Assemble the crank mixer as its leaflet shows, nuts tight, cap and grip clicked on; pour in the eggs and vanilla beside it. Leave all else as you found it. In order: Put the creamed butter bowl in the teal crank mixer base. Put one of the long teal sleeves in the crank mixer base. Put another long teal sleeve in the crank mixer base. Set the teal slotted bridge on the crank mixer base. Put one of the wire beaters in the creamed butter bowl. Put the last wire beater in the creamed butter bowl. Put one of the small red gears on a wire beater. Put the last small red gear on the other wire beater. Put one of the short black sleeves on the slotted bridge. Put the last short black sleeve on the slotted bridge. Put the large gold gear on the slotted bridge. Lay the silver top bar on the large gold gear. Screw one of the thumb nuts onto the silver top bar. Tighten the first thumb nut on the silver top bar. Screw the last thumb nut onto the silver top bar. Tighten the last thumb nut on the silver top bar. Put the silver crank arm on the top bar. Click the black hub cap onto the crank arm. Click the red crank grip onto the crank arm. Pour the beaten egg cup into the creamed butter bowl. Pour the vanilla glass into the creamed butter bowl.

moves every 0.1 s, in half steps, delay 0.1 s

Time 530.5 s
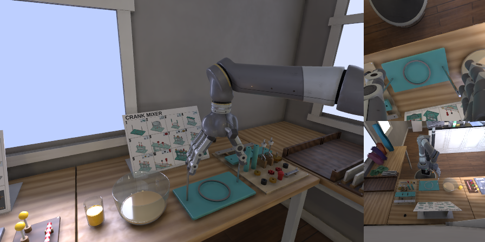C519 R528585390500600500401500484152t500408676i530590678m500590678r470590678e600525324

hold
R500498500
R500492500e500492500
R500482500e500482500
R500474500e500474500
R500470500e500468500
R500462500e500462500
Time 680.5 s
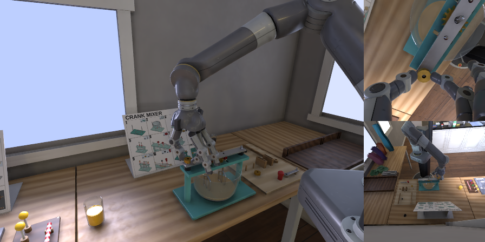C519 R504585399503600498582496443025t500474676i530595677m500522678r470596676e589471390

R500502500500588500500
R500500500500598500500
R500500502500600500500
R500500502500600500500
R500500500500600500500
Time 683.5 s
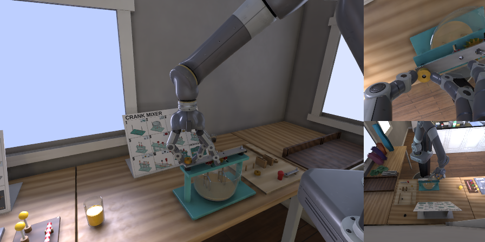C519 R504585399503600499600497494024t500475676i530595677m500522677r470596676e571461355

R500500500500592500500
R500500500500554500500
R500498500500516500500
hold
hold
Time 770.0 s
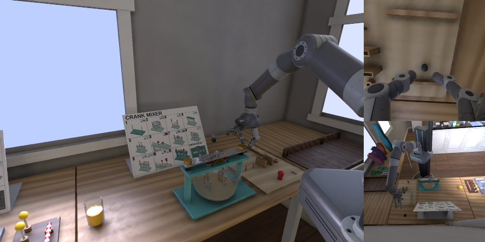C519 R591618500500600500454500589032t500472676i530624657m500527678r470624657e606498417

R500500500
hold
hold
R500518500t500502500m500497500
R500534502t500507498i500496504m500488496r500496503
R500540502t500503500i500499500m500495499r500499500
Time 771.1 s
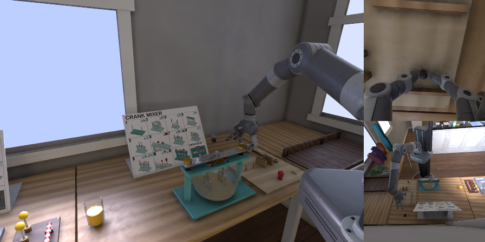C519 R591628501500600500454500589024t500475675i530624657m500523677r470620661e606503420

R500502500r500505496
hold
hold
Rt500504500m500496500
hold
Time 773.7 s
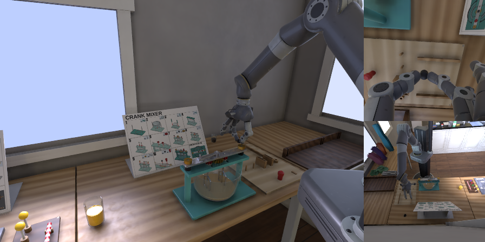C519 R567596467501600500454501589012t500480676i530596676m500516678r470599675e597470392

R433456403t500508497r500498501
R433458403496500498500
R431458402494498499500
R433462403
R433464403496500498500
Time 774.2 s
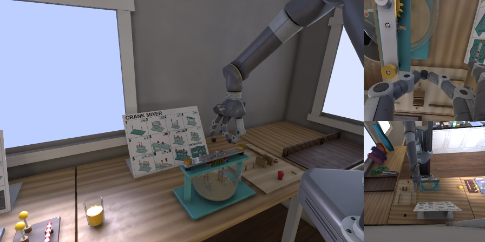C519 R551586442502600497453503588012t500480676i530595676m500516678r470597676e595461378

R436468407
R442474415
R452480430
R463486447
R475494462
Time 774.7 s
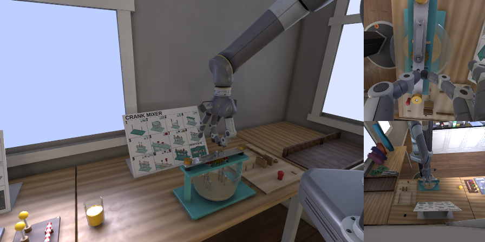C519 R535578419502600497453504588012t500480676i530595676m500516678r470597676e593455364

R484498475
R491500487498500500500
R495502494
R498504498
hold
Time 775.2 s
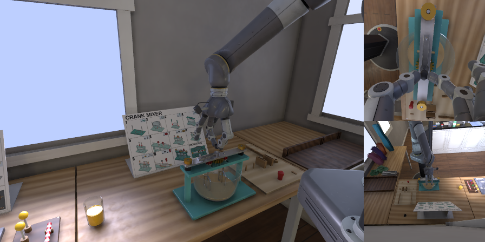C519 R531578414502600496453505588012t500480676i530595676m500516678r470597676e592455362

hold
hold
R500504500
R500508498
R500512498
R500512500
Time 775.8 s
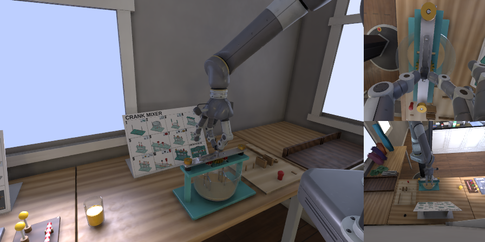C519 R531579414502600496453505588012t500480676i530595676m500516678r470597676e592455363

R502512500
R502512500
hold
R502508500
hold
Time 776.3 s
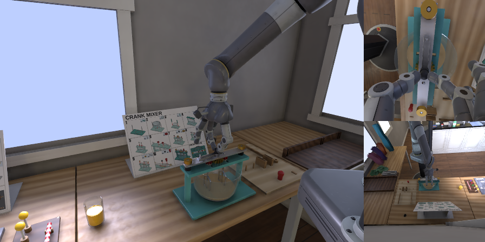C519 R531582414502600495453505588012t500481675i530595676m500516678r470597676e591456364

hold
hold
Rt500509497i500501500m500487495
Rt500515494i500503499m500478490r500501499
R500504500t500518492i500501499m500473487r500500499
R500508500t500519492i500499500r500499500
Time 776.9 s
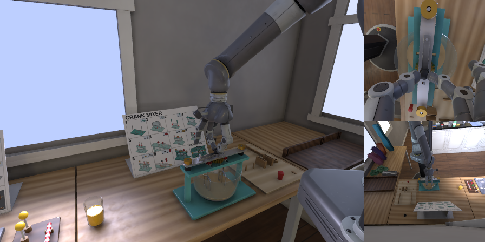C519 R531582414502600496453505588012t500481675i530596676m500516678r470597676e591456364

R500510500
R500512500r500499501
R500514500i500499501r500499501
hold
R498514498
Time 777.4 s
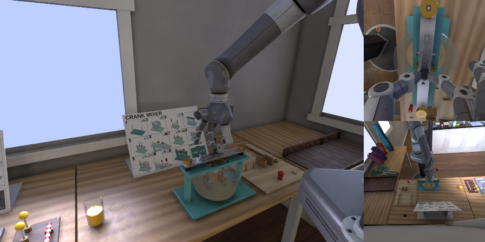C519 R532583414502600496453505588011t500481675i530596676m500515677r470596676e590456365

R498516500
hold
R500514500
R500510498
R498506498
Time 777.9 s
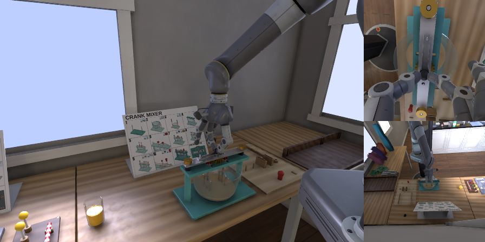C519 R532583414502600496453505588011t500481675i530595676m500515677r470595676e590456365

R498504500
R500504500
R500504500
hold
hold
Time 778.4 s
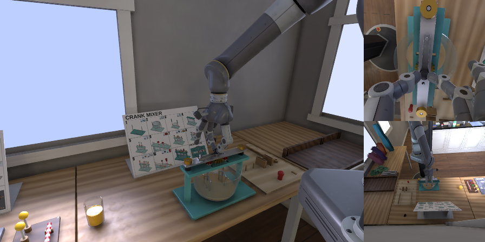C519 R532583414502600496453505588011t500481675i530595676m500515677r470595676e591456364

hold
hold
hold
hold
hold
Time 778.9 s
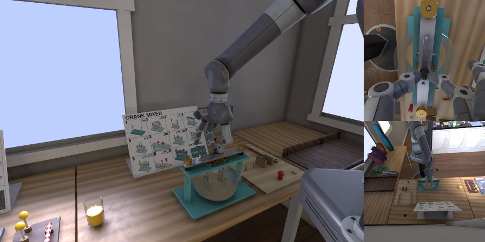C519 R532583414502600496453505588011t500481675i530595676m500515677r470595676e591456364

hold
hold
R500502498t500510496m500485494
Rt500501500m500498500
R500500500t500499500m500501500
R500496500t500497500m500502500
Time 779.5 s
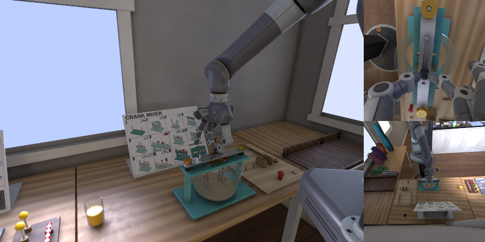C519 R532583414502600496453505588014t500480675i530595676m500517678r470595676e591456364

R500480500t500496500m500503500
R506460501t500493500i500507497m500507500r500507497
R535448509500498500500t500492500i500517491m500509500r500517491
R568450518500496500500t500493500i500518489m500508500r500521487
R597472526502494500500i500515490r500517488
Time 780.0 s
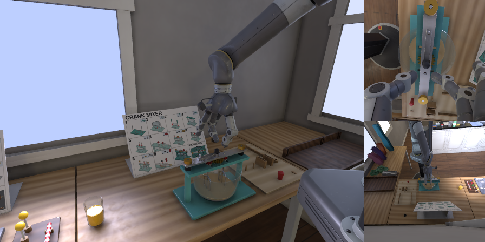C519 R537574415502600496452504588029t500473675i530606671m500525678r470607671e595454360

R613496532502490502500i500513490r500512490
R617516534502486502500i500511492r500508493
R617528534504486502500i500507494r500505495
R615538530504484502500i500503497r500503497
R613546530504482502500i500502498
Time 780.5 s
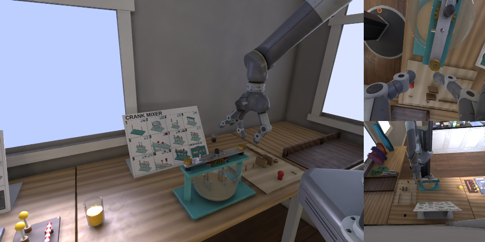C519 R568576424500600499442501582035t500470676i530622659m500528678r470623658e606450354

R609554531504482502500i500503497
R605562529504484502500
R601570527506486501500i500505496
R593578526506486501500i500503497
R578588521504488502500i500504497
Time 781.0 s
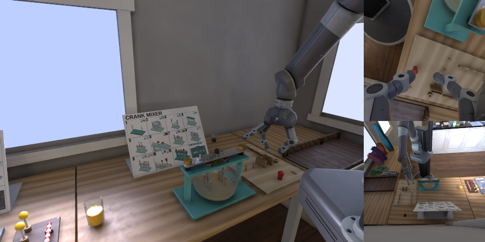C519 R598593432497600503430496571035t500470676i530623659m500528678r470624657e611452362

R560590517502492502500e511534577
R537578511502496500500
R518558504
R506536501
R502520500502500500500
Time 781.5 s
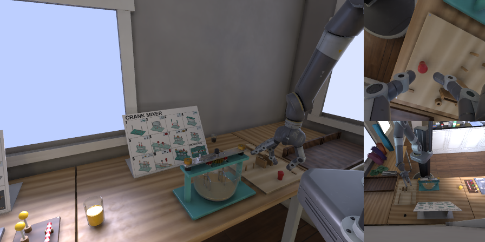C519 R610614435496600503426495567035t500470676i530624658m500528678r470624657e615460381

R500510500
R500506500
hold
hold
hold
R498520500
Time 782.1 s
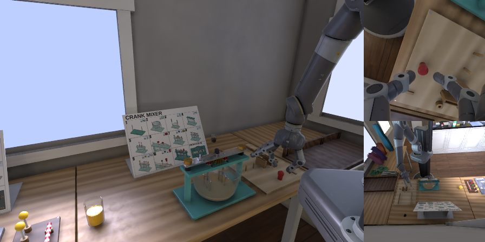C519 R610616436496600504426494567035t500470676i530624658m500528678r470624657e615461383

R498538500
R500542500
R500536500
R500526500
R500516500
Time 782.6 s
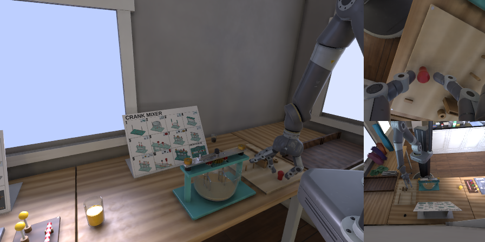C519 R610625436496600504426494567035t500470676i530624658m500528678r470624657e615466390

R500508498
R500504500
R500502500
hold
hold
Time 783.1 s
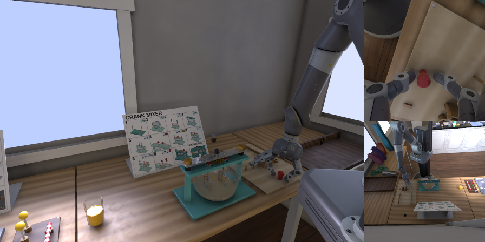C519 R610627436496600504426494567035t500470676i530624658m500528678r470624657e615468393

Rt500503500m500496500
Rt500504500
Rt500504500m500496500
Rt500504500m500496500
Rt500504500m500496500
Rt500504500m500496500
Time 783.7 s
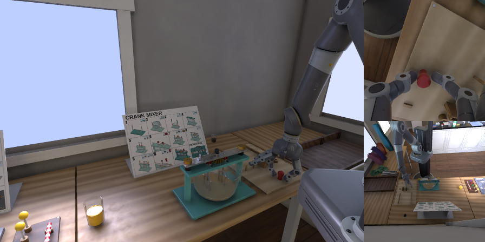C519 R610627435496600504426494567027t500474675i530624658m500524678r470624657e615468392

Rt500504500m500496500
Rt500504500m500496500
Rt500504500m500496500
Rt500502499i500500499m500495498
Rt500510496i500498502m500483493r500497503
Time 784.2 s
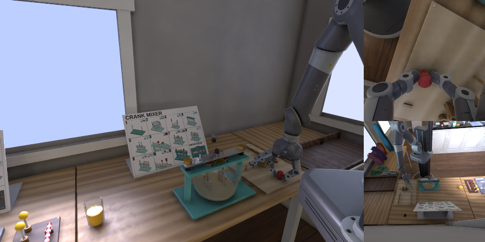C519 R610627435496600504426494567017t500479676i530624658m500519678r470624657e615468392

Rt500518492i500494505m500471486r500494505
R500496500t500521491i500493506m500469484r500492506
R500478500t500521491i500491507m500469485r500492506
R500452500i500492506r500492506
R496422496i500494504r500492505
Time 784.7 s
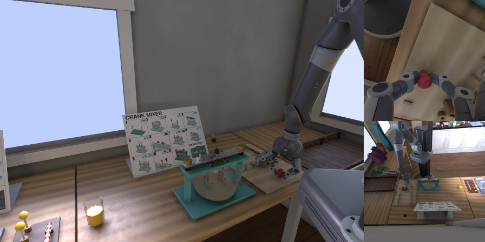C519 R610624436496600504426494567013t500480675i530614666m500517677r470615664e615466391

R485400493500502500500r500492505
R465392489500504500500i500496502r500492505
R444396483500506498500i500495503r500493504
R424408476500510498500i500494504r500493504
R409420472500512498500i500494503r500493504
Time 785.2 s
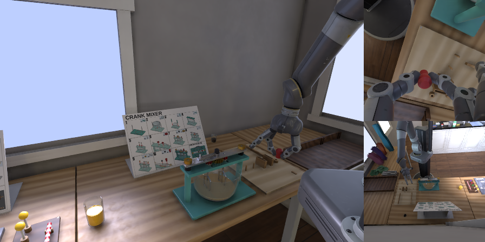C519 R600596433496600506429493570013t500481675i530606671m500517677r470603671e612453367

R399434469498512498500
R391444467500514498500i500499501r500494503
R387456466500516498500i500497501
R386462462500514500500
R384470464500514500500i500500499
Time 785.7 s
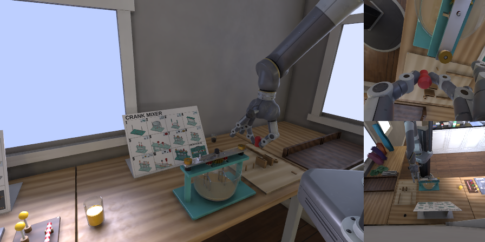C519 R571580423499600507439494579013t500481675i530599675m500517677r470595676e608449351

R382476464500514498500i500498501
R380482462500512498500i500496501
R380486462500510500500
R384492464500508500500
R391498465500506500500
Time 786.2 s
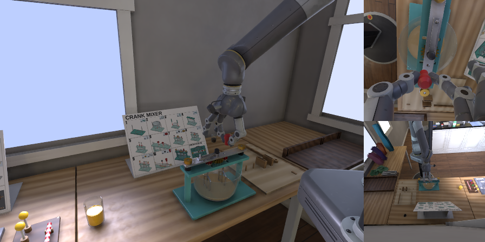C519 R538574413502600508449495586013t500481675i530594676m500517677r470595676e600451353

R411504472500504502500
R436506479500502502500
R461504487
R479506494
R490506497
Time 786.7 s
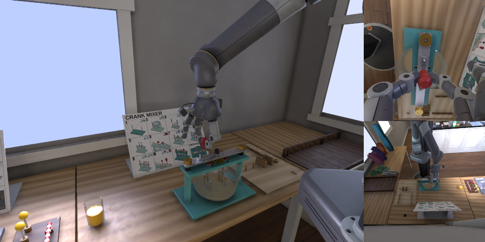C519 R518575407503600508451495587013t500481675i530594676m500517677r470595676e588455358

R496504498
hold
hold
hold
R492508495502500500500
R483516489
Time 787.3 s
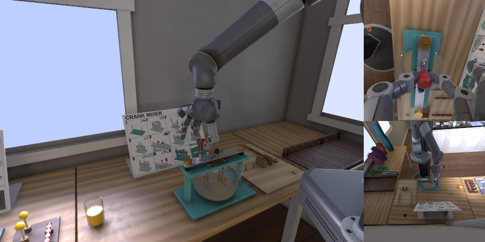C519 R517576407502600508451495587013t500481675i530594676m500517677r470595676e588455358

R483514491
R492508495
R500508498
R502512500
R500516500
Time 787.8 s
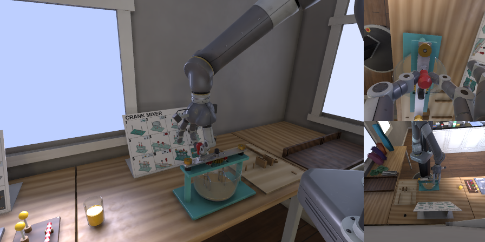C519 R515580405503600508451494587013t500481675i530594676m500517677r470595676e585456360

R500514500
R502510500
R502506500
R500504500
hold
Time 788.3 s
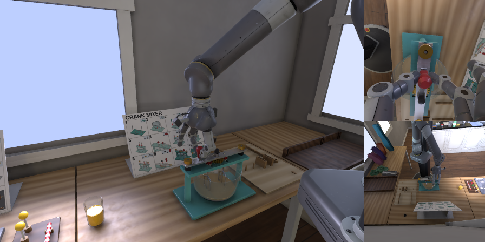C519 R515583405503600508451494587013t500481675i530594676m500517677r470595676e584457361

hold
hold
R500504500t500522490m500467483
R502510502m500466483
R502512502t500523490
R502512500t500522490m500466482
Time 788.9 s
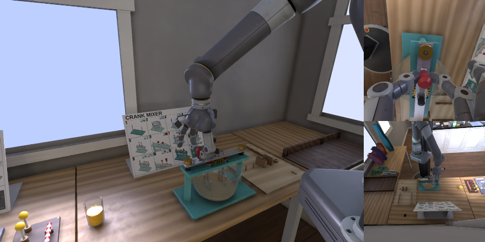C519 R515584405503600508451494587012t500481674i530594676m500516677r470595676e584457361

R502514500500500498500
R502516502
R502518502
hold
hold
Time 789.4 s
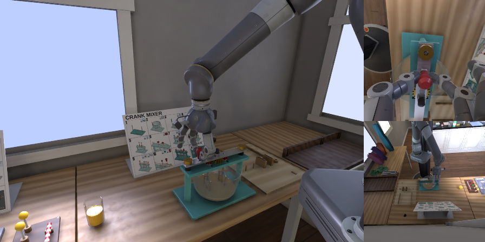C519 R515584405503600509451494587012t500482674i530594676m500516676r470595676e583458361

hold
R500510502
R500504500
R500500500
R500498500
R500498500
hold
R500498500
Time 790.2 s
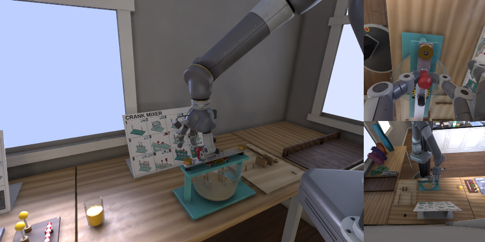C519 R515584405503600508451494587012t500481674i530594676m500516677r470595676e583458361

hold
Rt500517493m500473487
R500498500t500506498m500490497
Rt500499500m500501500
R500496500t500498500m500502500
R500494500t500497500m500502500
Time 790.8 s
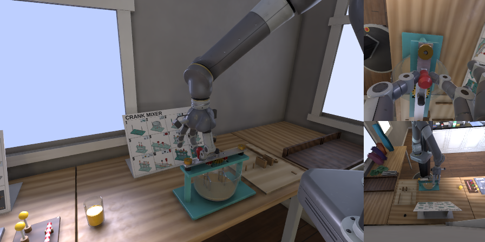C519 R515584405503600508451494587016t500479675i530594676m500519677r470595676e583457361

R500478500t500496500m500503500
R500460500t500486500i500513493m500514500r500514493
R494448499t500479501i500522488m500521501r500517491
R482448496500498502500t500473501m500526501r500517490
R449476490497496506500t500478500i500513492m500521500r500516489
